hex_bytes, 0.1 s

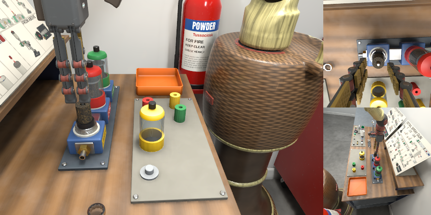R -154 224 427, 0 100 -1, -8 1 100, 43. Camera 1242, 2 53 85, 100 -3 0

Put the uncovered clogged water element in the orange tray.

80780388F800800800AC9
